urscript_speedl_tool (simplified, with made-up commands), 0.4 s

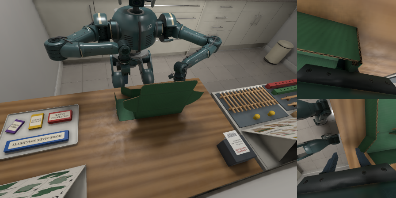R -82 621 658, 0 100 -1, 26 -1 -97, 56. L 252 689 565, 10 91 -40, 97 0 23, 10. Base. Camera 712, 8 77 63, 99 -10 0

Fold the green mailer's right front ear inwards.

right: speedl(in_tool([-0.001, -0.007, 0.107, 0.01, 0.00, 0.03]), a=5)
right: rq_move(125)
left: speedl(in_tool([0.000, 0.000, 0.000, 0.00, 0.00, 0.00]), a=5)
left: rq_move(235)
set_base([0.000, 0.000, 0.000])
